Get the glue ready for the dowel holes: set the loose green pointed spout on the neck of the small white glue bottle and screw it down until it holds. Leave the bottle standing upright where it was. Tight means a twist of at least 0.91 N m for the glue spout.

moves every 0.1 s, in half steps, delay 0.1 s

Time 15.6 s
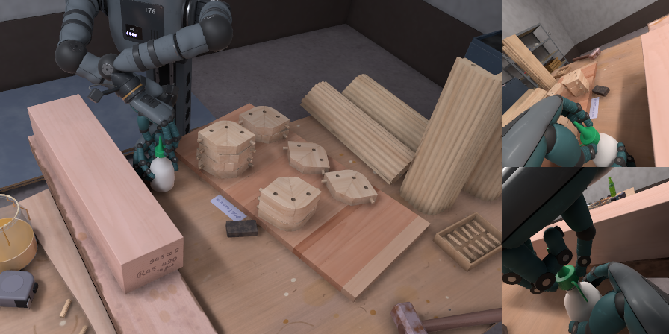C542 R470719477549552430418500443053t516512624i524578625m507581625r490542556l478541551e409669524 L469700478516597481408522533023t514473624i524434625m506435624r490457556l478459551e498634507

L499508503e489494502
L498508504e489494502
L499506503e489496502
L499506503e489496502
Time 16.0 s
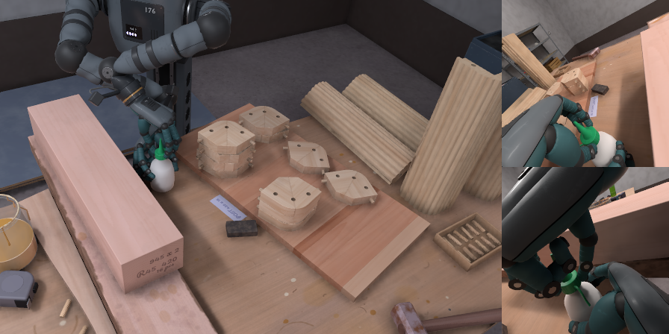C542 R470719477549552430418500443052t516512624i524578625m507581625r490542556l478541551e409669524 L469702478516597481408521533023t514473624i524434625m506435624r490457556l478459551e496633507

L499508503
L498506501
hold
L499498503
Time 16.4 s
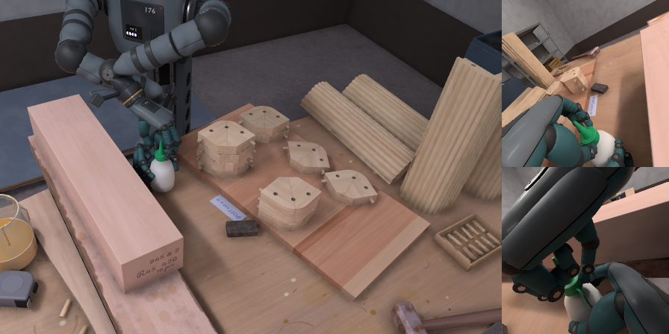C542 R470719477549552430418500443053t516512624i524578625m507581625r490542556l478541551e409669524 L469703478516597481408521533023t514473624i524434625m506435625r490457556l478459551e495632507

hold
hold
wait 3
L499500503499526498500
L502500503499554498500
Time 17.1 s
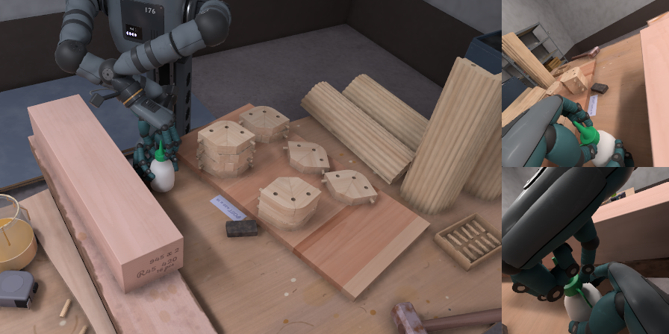C542 R470719477549552430418500443052t516512624i524578625m507581625r490542556l478541551e409669524 L469703478516597481408521533023t514473624i524434625m506435625r490457556l478459551e495632508

L503500505500564500500
L503502505500560500500
L500500504500536500500e529488511
L498500504500512500500t502469488i497517494
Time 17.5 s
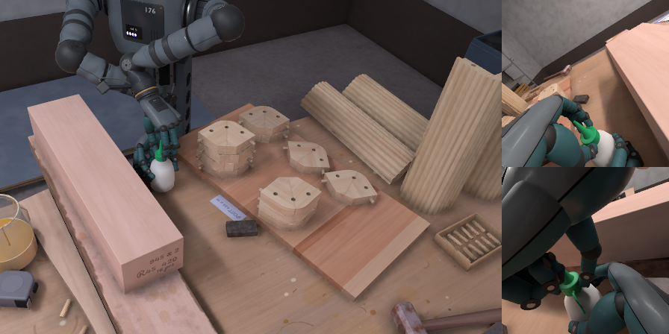C542 R470719477549552430418500443052t516512624i524578625m507581625r490542556l478541551e409669524 L470703478507597476430522568023t515473624i524434625m505435624r490457556l478459551e505629510

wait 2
Lt501477492i499513496m500509496
Lt500492498i500505499m500503499
Lt500501500i500499500m500499500
Lt500501500m500499500
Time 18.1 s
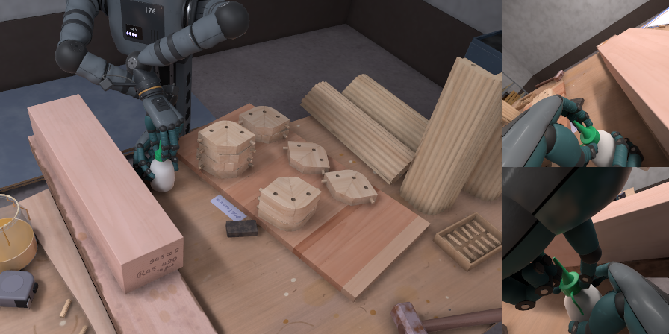C542 R470719477549552430418500443052t516512624i524578625m507581625r490542556l478541551e409669524 L469703478505597476434522572024t516473624i523433625m505435625r490457556l478459551e506628511

Lt500502500i500499500m500499500
Lt500502500i500498500m500498500
Lt500506500i500495500m500494500r500501501l500501501
Lt499505500i500494500m501493500r500501502l501502503
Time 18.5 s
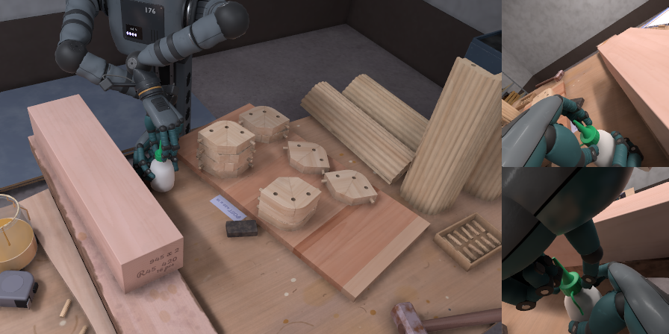C542 R470719477549552430418500443052t516512624i524578625m507581625r490542556l478541551e409669524 L469703478505597476434522572030t516476624i523430626m505432625r490457556l478459551e506628511

Lt499503500i500497500m501496500r500502506l501502505
Lt499500500i501500500r500501504
L500498500500498500500t500499500
L501498497508480505500r500502503l500500502
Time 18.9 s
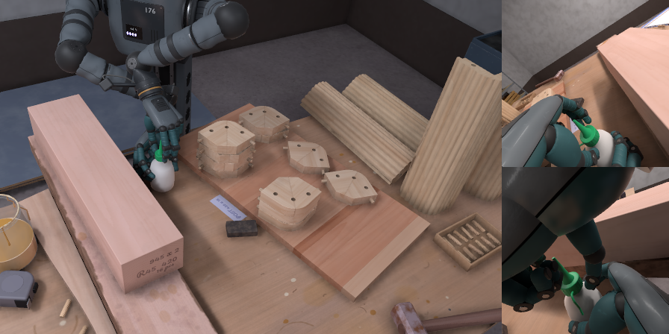C542 R470719477549552430418500443052t516512624i524578625m507581625r490542556l478541551e409669524 L469704478505597476434522572038t515480624i524426626m506427625r490459561l479461556e506628511

L501500497517460509500r500502503
L499500498522448510500r500501503l500500502
L499498498522446510500r500500502
L499500498519452509500l500500502
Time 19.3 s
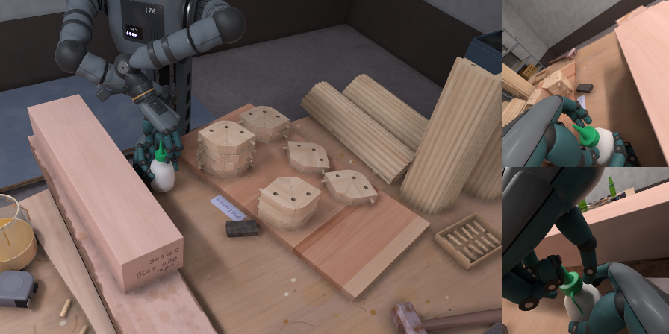C542 R470719477549552430418500443052t516512624i524578625m507581625r490542556l478541551e409669524 L470704477504599490414509550037t515479624i524427626m506427625r490461564l478461558e505630509

L500500500514462508500r500499501
L500498500508480505500r500499501
hold
L499500503
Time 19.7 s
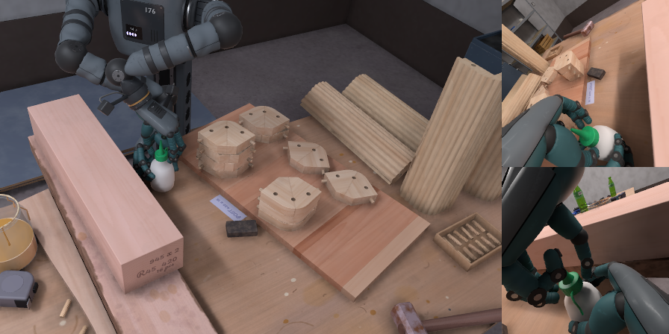C542 R470719477549552430418500443052t516512624i524578625m507581625r490542556l478541551e409669524 L470704477500600500404500529037t515479624i524427626m506427625r490460566l478461559e503633508

Ll501500500
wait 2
Lt500496500i499506499m500504500
hold
Lt500496500i500505500m500504500
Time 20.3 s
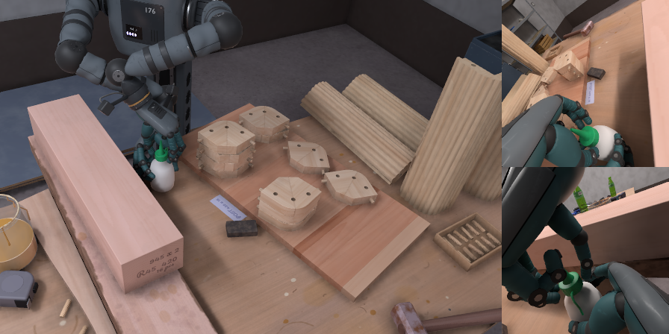C542 R470719477549552430418500443052t516512624i524578625m507581625r490542556l478541551e409669524 L470704477500600500405500530033t515477624i524430625m506429625r490460566l479461559e503633508

Lt500496500i500503500m500504500
Lt500501500i500503500m500504500
Li500505500m500504500
Li500499500m500504500
Lt500494499i500502499m500501499
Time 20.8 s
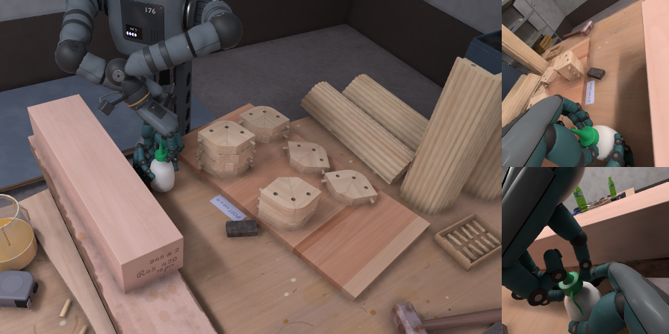C542 R470719477549552430418500443052t516512624i524578625m507581625r490542556l478541551e409669524 L470704477500600500405500530027t515477624i524435626m506434625r490460566l479461559e503633508

Lt501483496i499506498m500505498r500500498l500500498
Lt501480495i499508498m500507497r500500497
L499498503500522500500t502480494i498510497m500510496l501500497e508492505
L499498503500562500500t502479494i498511497r500500497
L499498503500590500500i498512497m499511496r500500497l501499498
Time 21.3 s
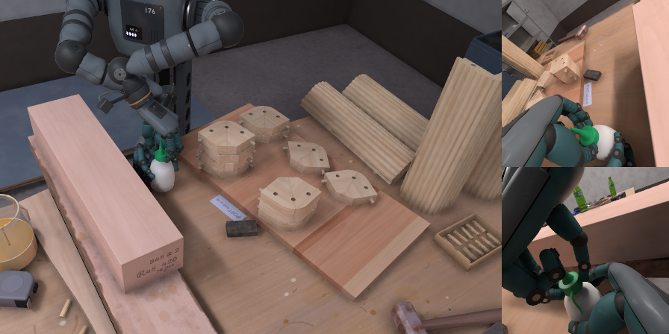C542 R470719477549552430418500443052t516512624i524578625m507581625r490542556l478541551e409669524 L470704477500600500409500542024t517474624i524434625m506435624r490460563l479461557e504632508

L499500503500598500500t499479494r500500497l500500498e572490523
L499500503500600500500m499509497r500500497l500500498
L498500504500600500500t499477492i499512496m500509496l500500498
L498500504500600500500t499474491i499514495m500511495r500499497l500499498e594536537
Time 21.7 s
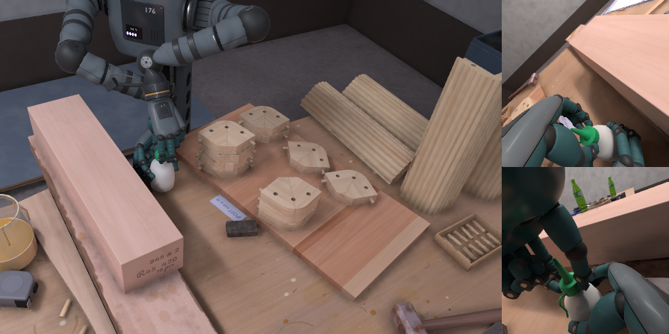C542 R470719477549552430418500443052t516512624i524578625m507581625r490542556l478541551e409669524 L470704477500600500462500592023t517474624i523435625m505436625r491460559l479461554e519630513

L499500503500600500500t499471490i498515495m500513495l500499498
L499500503500594500500t499470489i497516495m500514494
L499498503500586500500r499499499l500499499e554518540
L499500503501578502500l500499499
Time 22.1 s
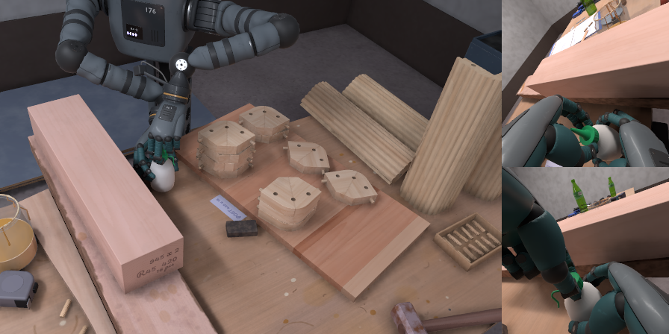C542 R470719477549552430418500443052t516512624i524578625m507581625r490542556l478541551e408669524 L470704477501600500533500594023t516473624i523435625m505436625r491459557l479459552e537637522

L499500503501570502500
L498498501500564500500r500499499
L498498501500562500500e510526501
L498498501498564501500e505544492
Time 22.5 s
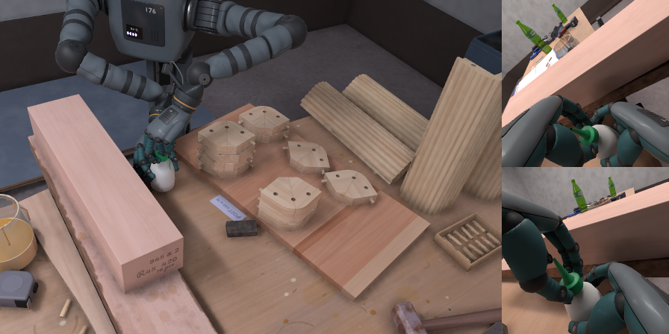C542 R470719477549552430418500443052t516512624i524578625m507581625r490542556l478541551e408669524 L470704477501600500576499565023t516473624i523435625m506436625r490458556l478458551e543640527

R498498501 L500498500498568501500e499548487
L499498503500572500500e486548476
L499498503499580498500
L499500503499592498500t499471489r500499500
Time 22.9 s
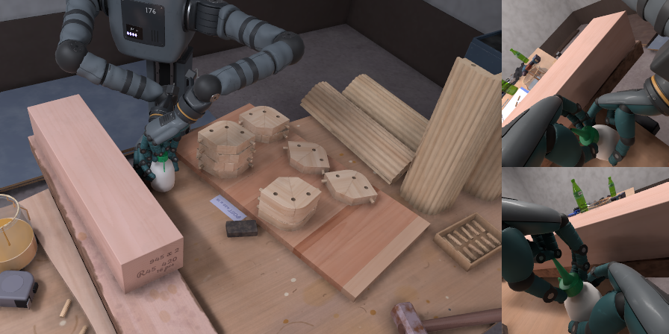C542 R470719477549552430418500443052t516512624i524577625m507581625r490542556l478541551e408669524 L470704477501600500598499519023t516473624i523435625m506436625r490458556l478458551e543649524

L499500503500600500500
L499500503500602500500
L499500503500600500500
L499500503499598498500e411502455
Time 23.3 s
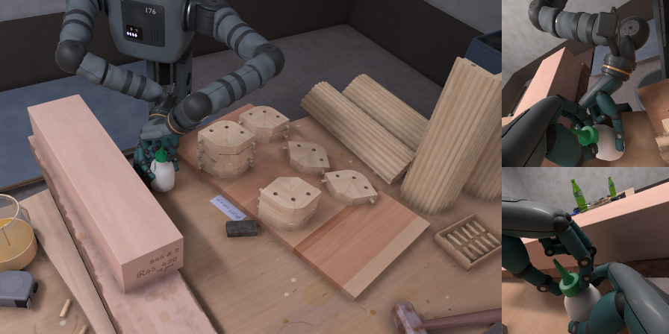C542 R470719477549552430418500443052t516512624i524577625m507581625r490542556l478541551e408669524 L470704477500600500585500447023t516473624i523435625m506436625r490457556l478458551e530654514

L499498503499566498500
L499498503499526498500t498471489m500514494
hold
hold
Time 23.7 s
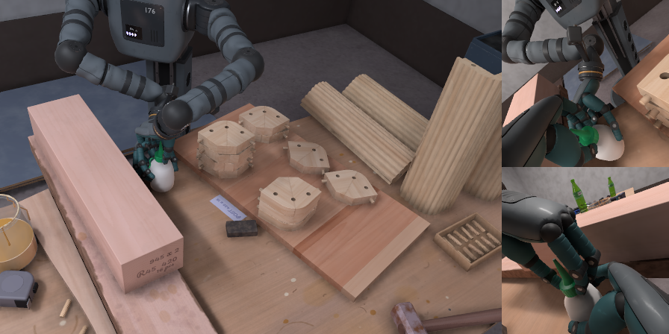C542 R470718477549552430418500443052t516512624i524577625m507581625r490542556l478541551e409669524 L469704477500600500558500419023t515473624i523435625m506435625r490457556l478458551e518654508

hold
hold
R498500504 Lt500482495i499510497m500509497
L499496503t500497500i500502500m500502500
L499490503t500501500i500499500m500499500
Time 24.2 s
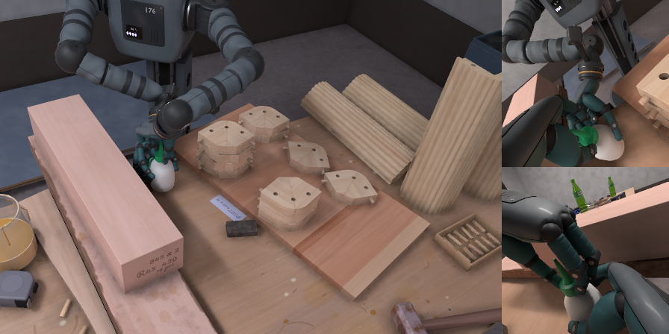C542 R470719477549552430418500443052t517512624i524578625m507581625r490542556l478541551e408669524 L470704477500600500559500419023t514473624i523435625m506435625r490457556l478458551e518654508

L499482503500498500500t500501500i500498500m500499500
L498476501500482500500t500501499i500498499m500498499e506484503
R498502501498500501500 L498474501498462501500t500502499i499498499m500498499
L499484503498434501500t500505500i500494500m500494500r500501502l500501501
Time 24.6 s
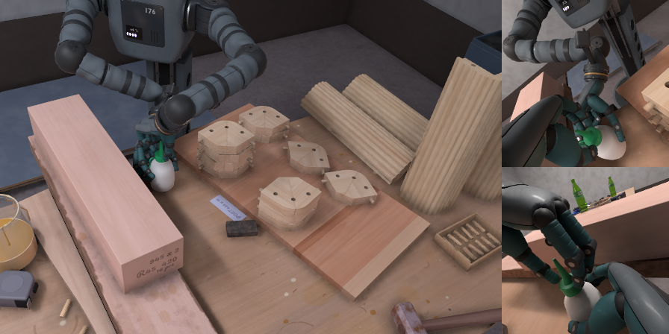C542 R470719477549552430418500443052t517512624i524577625m507581625r490542556l478541551e408669524 L470701477501600500566499425028t514475624i523432625m506433625r490457556l478458551e519652508

R498500501 L499494503500412500500i500495500m500495500r500503504l500501503
L499500503500402500500r500502506l500501503e576492550
L498500504500400500500t501500500r500501503l501502506
L498498504500406500500r500500502l501501504
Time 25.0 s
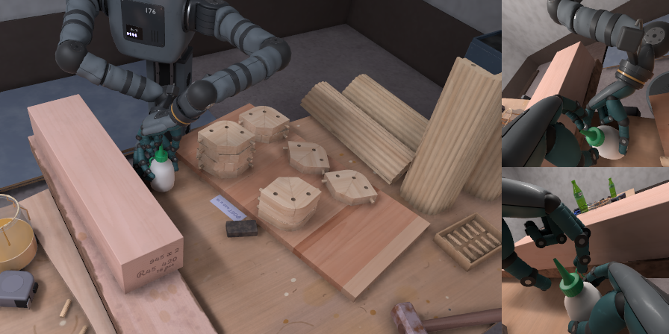C542 R470719477549552429418500443052t517512624i524577625m507581625r490542556l478541551e409669524 L470700477501600499598499482037t514480624i523427625m506427625r490460561l478460554e534650517

L498498504499412503500m501500500r500500502l500500503e541484541
L498498504499418503500l500500502
L498500504501424502500r500500502
L498500504500426500500r500500502
